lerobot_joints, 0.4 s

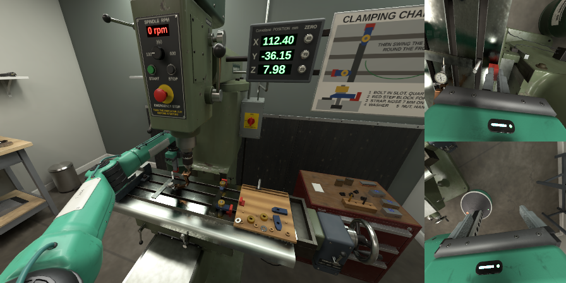R joints 162 71 -124 110 -57 115 -140, 392 -423 381, 0 0 -100, 0 -100 0, 110. L joints 74 56 -64 51 75 -94 -83, 671 637 42, 0 0 -100, 97 25 0, 9. Torso joints 676. Base. Head 32 24. Camera 133 50 552, 77 48 -41, 53 -85 0
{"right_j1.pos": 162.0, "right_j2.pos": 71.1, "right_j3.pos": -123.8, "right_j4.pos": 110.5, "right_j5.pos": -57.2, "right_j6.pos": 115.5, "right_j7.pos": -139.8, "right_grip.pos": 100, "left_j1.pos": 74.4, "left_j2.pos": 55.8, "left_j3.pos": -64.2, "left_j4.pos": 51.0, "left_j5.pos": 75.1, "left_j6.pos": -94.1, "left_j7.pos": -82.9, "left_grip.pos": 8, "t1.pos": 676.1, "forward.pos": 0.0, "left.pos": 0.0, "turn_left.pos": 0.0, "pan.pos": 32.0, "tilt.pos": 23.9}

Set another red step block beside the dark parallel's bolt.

{"right_j1.pos": 161.9, "right_j2.pos": 71.1, "right_j3.pos": -123.8, "right_j4.pos": 110.5, "right_j5.pos": -57.2, "right_j6.pos": 115.4, "right_j7.pos": -139.8, "right_grip.pos": 100, "left_j1.pos": 73.8, "left_j2.pos": 55.7, "left_j3.pos": -64.1, "left_j4.pos": 51.3, "left_j5.pos": 75.1, "left_j6.pos": -93.6, "left_j7.pos": -82.8, "left_grip.pos": 0, "t1.pos": 676.1, "forward.pos": 0.0, "left.pos": 0.2, "turn_left.pos": 0.0, "pan.pos": 32.0, "tilt.pos": 23.9}
